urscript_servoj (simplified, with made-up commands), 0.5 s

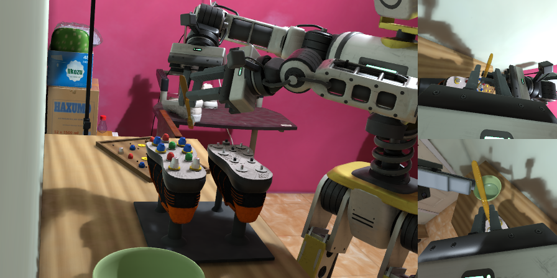R joints 103 64 -94 115 -92 50 -162, 505 -174 1125, 55 46 -70, 61 -79 -4, 10. L joints 88 22 -85 88 103 -24 -144, 528 -127 1162, 29 -90 -32, -51 -43 75, 30. Torso joints 461. Base. Camera 1164 598 1350, -66 -70 -28, -75 66 12
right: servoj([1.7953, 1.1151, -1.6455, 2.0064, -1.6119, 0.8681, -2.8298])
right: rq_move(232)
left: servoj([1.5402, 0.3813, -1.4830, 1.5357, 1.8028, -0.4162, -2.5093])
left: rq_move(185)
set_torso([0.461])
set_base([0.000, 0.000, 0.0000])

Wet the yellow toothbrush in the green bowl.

right: servoj([1.7988, 1.1140, -1.6435, 2.0054, -1.6084, 0.8724, -2.8302])
right: rq_move(255)
left: servoj([1.5381, 0.2452, -1.5125, 1.3927, 1.8322, -0.3958, -2.5408])
set_torso([0.460])
set_base([0.000, 0.000, 0.0002])
